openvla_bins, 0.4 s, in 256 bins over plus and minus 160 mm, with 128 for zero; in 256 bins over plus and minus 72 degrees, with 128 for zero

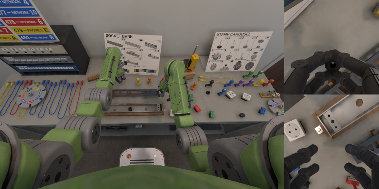R 147 6 765, -1 49 87, -86 -45 25, 44, tips 19 -30 147, 18 30 147, -18 30 146, -18 -30 146. L -167 -110 904, 1 49 87, 71 62 -35, 0, tips 19 5 145, 18 -1 145, -18 -2 146, -18 5 146. Base. Camera 794, 0 -49 -87

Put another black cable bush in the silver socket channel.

128 128 128 128 128 128 89 128 128 128 128 128 128 128 128 128 128 128 128 152 135 76 128 149 166 0 128 128 128 128 128 128 128 128 128 128 128 128 128 128 128
